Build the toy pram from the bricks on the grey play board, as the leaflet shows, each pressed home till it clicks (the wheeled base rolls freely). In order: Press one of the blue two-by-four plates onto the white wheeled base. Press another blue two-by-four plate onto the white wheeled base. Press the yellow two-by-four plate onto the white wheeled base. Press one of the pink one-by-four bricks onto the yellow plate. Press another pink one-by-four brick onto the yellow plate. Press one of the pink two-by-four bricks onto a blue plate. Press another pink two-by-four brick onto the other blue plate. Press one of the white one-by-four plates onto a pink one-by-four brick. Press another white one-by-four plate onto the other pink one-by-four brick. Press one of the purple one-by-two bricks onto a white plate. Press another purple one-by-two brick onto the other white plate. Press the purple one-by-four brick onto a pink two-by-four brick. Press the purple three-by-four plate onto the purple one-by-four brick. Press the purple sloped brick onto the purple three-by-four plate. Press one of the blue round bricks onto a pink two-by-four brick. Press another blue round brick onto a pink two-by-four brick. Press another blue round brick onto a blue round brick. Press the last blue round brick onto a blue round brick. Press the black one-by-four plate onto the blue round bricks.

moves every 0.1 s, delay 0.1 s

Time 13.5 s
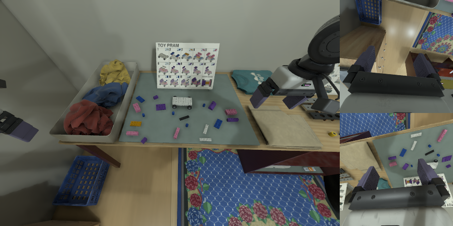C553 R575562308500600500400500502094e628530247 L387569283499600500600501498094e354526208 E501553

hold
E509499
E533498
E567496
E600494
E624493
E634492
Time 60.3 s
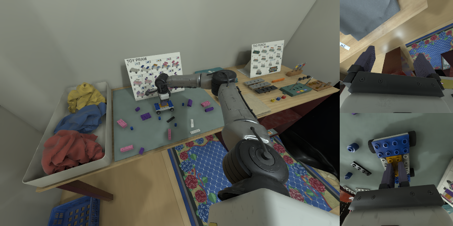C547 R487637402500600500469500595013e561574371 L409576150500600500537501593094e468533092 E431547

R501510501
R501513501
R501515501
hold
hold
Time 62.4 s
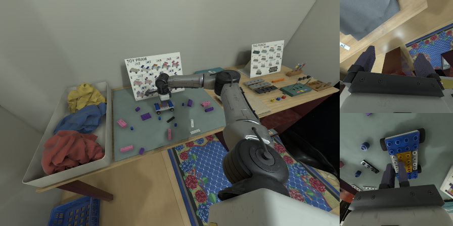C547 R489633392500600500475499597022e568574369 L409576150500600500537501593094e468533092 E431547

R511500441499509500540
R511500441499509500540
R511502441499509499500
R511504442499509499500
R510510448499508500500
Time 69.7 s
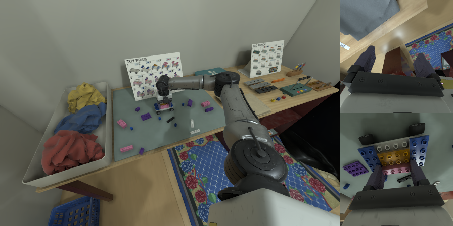C547 R489636396500600499595500531063e565576370 L409576150500600500537500593094e468533092 E431547

R500500500
R500500500
hold
hold
R500500500500500500510
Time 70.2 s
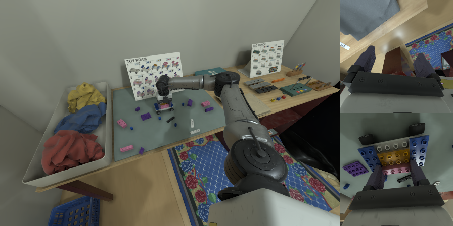C547 R489636397500600499595500531063e565576370 L409576150500600500537501593094e468533092 E431547

R500500500500500500506
hold
hold
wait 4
R500494500
R500488500
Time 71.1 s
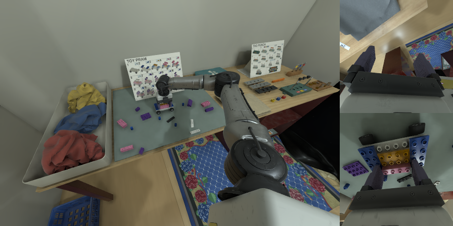C547 R489636397500600499595500531069e565575370 L409576150500600500537501593094e468533092 E431547

R499486498
R496489493500500500507
R488494482
R479498470e488497502 Le500500500
R471500458
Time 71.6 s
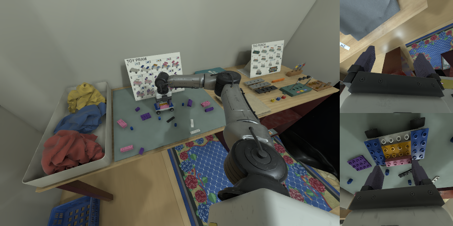C547 R486631391500600499595500531069e564575370 L410576150500600500537500593094e468533092 E431547

R467499451500499500500
R466501448
R465501447
R465500447500499500500e461500501
R465500447e458497500
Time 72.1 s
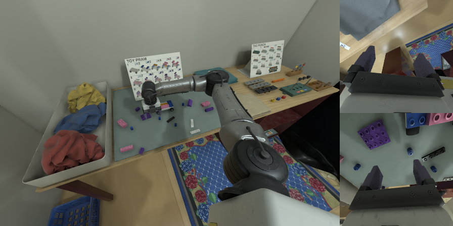C547 R469631366500600500595500531076e547575372 L409576150500600499537501593094e468532092 E431547

R465500447e456498497
R465500448
R465502447500499500500
R466507448
R470515454
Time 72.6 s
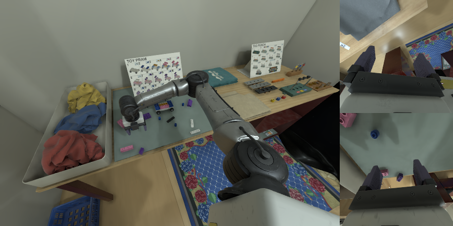C547 R450632338500600501594500533076e522576368 L409576150500600499537501593094e468533092 E431547

R475521462499499500500
R484519475
R492512487
R498505496
hold
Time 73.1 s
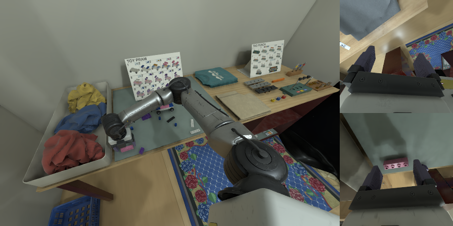C547 R441640323500600500594500534076e511580364 L409576150500600499537501593094e468533093 E431547

R500500501
hold
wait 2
R500504500e499497500
R500507500e498500499
R500509500e499504499
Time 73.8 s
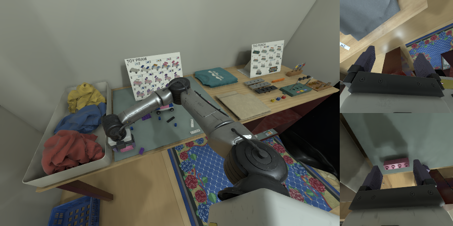C547 R441641324500600500594500534076e510580364 L409576150500600500537501593094e468533092 E431547

R500509500e499505499
R500508500e498502499
R500504500e498501499
R500501500
hold
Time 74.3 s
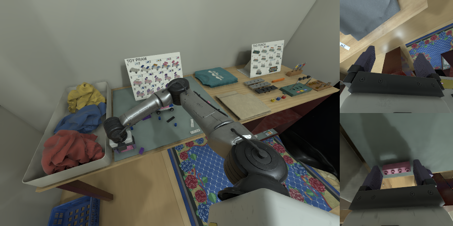C547 R441644324500600500594500534076e510581364 L409576150500600500537501593094e468532092 E431547

hold
R500500500500500500478
hold
hold
hold
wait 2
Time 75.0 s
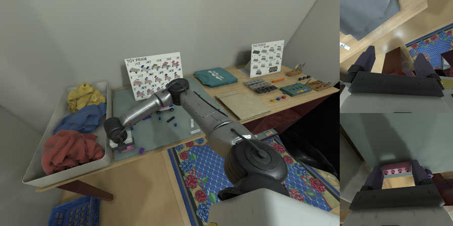C547 R441644323500600500594500534063e510581364 L409576150500600500537501593094e468533092 E431547

hold
hold
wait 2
R502493503
R504485508
R510471520
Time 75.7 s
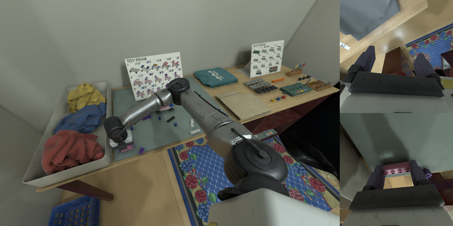C547 R441641325500600500594500534063e512580364 L409576149500600499537501593094e468533092 E431547

R517463532
R524467545500501500500
R527479552
R529491554
R529497554500501499500
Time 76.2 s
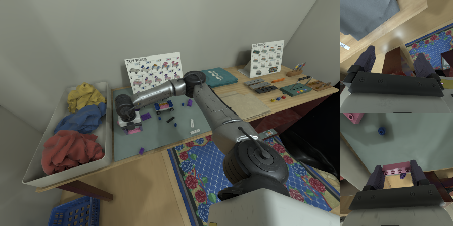C547 R453628348500600500594500533063e532574370 L410576150500600500537500593094e468533092 E431547

R529500555e538498505
R529500555e536497503
R529500555e532497502
R529500555501501500500
R528500555
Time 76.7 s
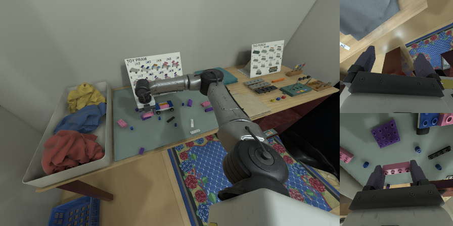C547 R469628376500600499595500532063e550573372 L409576150500600500537500593094e468533092 E431547

R529500555500501500500
R528501554500501500500
R527502552
R522506543
R517511532
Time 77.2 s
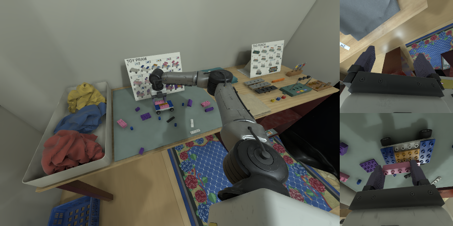C547 R483629403500600499595500530063e557574371 L409576150500600500537500593094e468533092 E431547

R509512518
R504509508
hold
R500502500
R499500500500501500500
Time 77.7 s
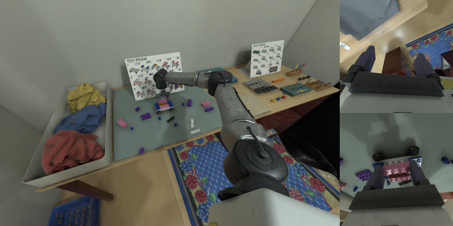C547 R486633408500600500595500531063e558575371 L409576150500600500537501593094e468533092 E431547

hold
hold
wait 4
R500503499
R501506499
R501507500
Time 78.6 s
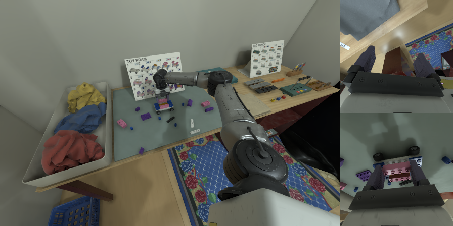C547 R486633408500600499595500530063e557575371 L409576150500600500537501593094e468533092 E431547

R500505500
R499503500
R500503500
hold
hold
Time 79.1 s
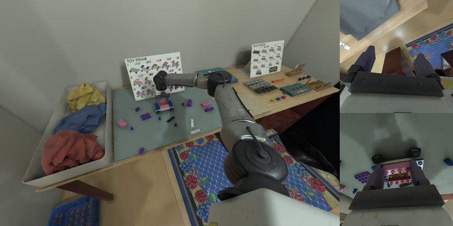C547 R486635408500600499595500530063e557576371 L409576150500600500537501593094e468533092 E431547

hold
R500503499
R500505499
R500507499
R501508500
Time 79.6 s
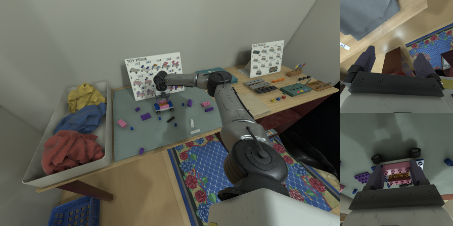C547 R486636408500600499595500530063e557576371 L409576150500600500537500593094e468533092 E431547

R501507500
hold
R501505500
R501503500
R501501499
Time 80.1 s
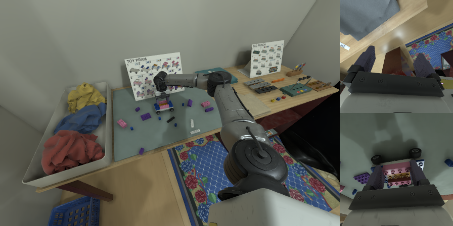C547 R486636408500600499595500530063e557576371 L409576150500600500537500593094e468533092 E431547

hold
R500500499
hold
hold
R500500500
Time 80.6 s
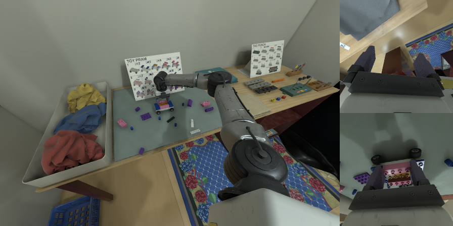C547 R486636408500600500595500530063e557576371 L409576150500600500537501593094e468533092 E431547

R500500500500499500510
R500500500500499500506
hold
hold
hold
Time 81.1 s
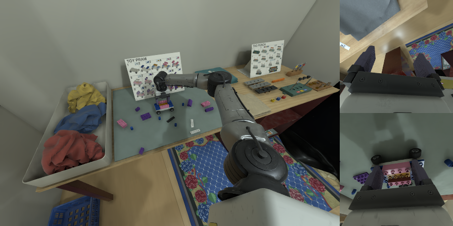C547 R486636408500600500595500531072e557576371 L409576150500600500537501593094e468533092 E431547

hold
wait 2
R500494500
R501487500
R504486500
R511490501500500500507
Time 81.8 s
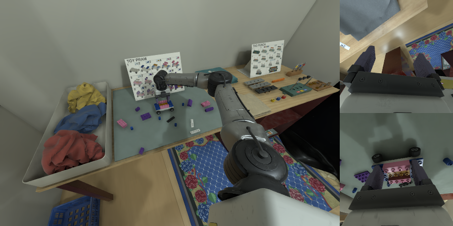C547 R486633408500600500595500531069e558575371 L409576150500600500537501593094e468533092 E431547

R526495501500499500500
R543498502500497500500
R557500502500496500500
R564500503500496500500
R566501503500496500500e552497482
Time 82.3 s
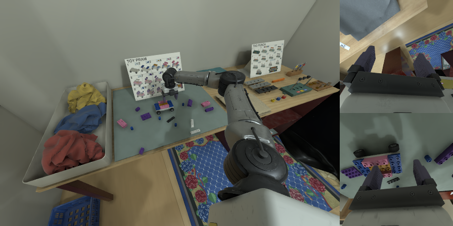C547 R506631409500600500594500535076e578574367 L410576150500600500537500593094e468533092 E431547

R567501503500496500500e550500479 Le500501500
R567500502499496500500e547500476
R566500502499496500500e543499475
R567503503500496500500e540498475
R565505503500496500500e536499475
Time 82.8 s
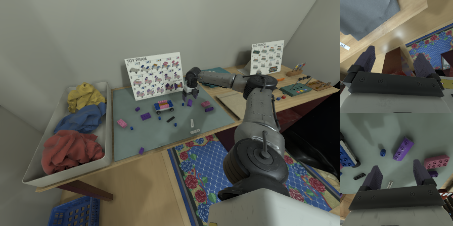C547 R541631410500600500591500541076e602573354 L409576150500600500537500593094e468533092 E431547

R559513502500496500500e529500478
R550520502500497499500e521501483
R533519501501498499500e512501490
R518513501e506501495
R506506501e502501499
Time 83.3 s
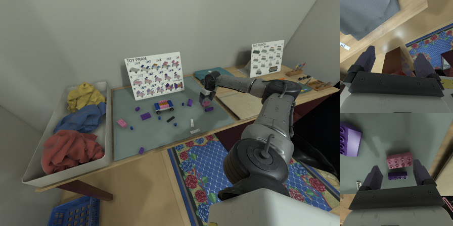C547 R566638411500600500588500547076e612573346 L409576150500600500537500593094e468533092 E431547

R502502501500500500500e500500501
R500500500e499501499
hold
hold
hold
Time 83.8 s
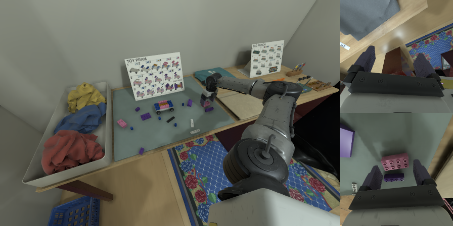C547 R567640411500600500588500547076e612574346 L409576150500600500537501593094e468533092 E431547

hold
R499504500
R499509500
R499512499
R500512500
R500510500
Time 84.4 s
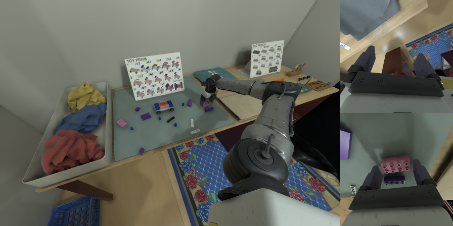C547 R567643411500600500588500547076e611574347 L409576150500600500537501593094e468533092 E431547

R500506500
R500503500
hold
hold
R500500500500500500478
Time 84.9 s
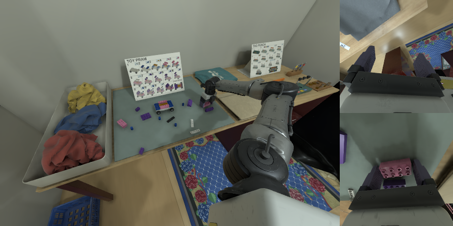C547 R567646411500600500588500547076e611574347 L409576150500600500537501593094e468533092 E431547

hold
hold
hold
hold
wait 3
R497493500500498500500
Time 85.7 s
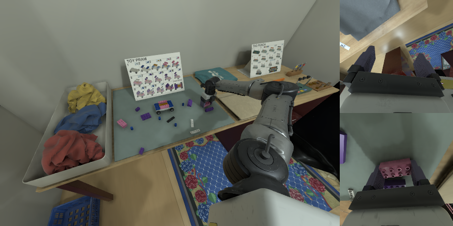C547 R567646411500600500588500547063e611574347 L409576150500600500537501593094e468533092 E431547

R491484499500495500500
R478472498500487500500e497498503
R464463498500478500500e490499510
R449467497500470500500e481499517
R441479496500465500500e473499522
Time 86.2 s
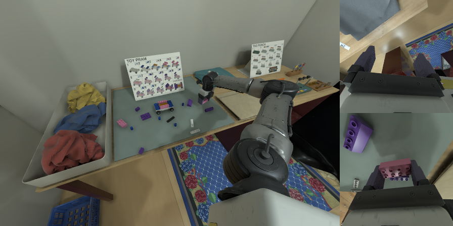C547 R556633410500600501575499566063e607573351 L409576150500600499537501593094e468533092 E431547

R437491495499463500500e467501524
R437497495500463500500
R437500495500462500500
R438500495500462501500
R440500495500464501500
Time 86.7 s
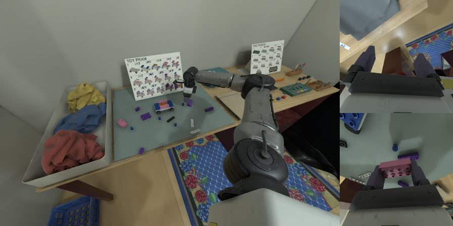C547 R523629408500600500516500599063e588573363 L409576150500600499537501593094e468533092 E431547

R445500496500468500500
R458502497500475500500
R472503498500483500500
R487504499500491501500
R495504499
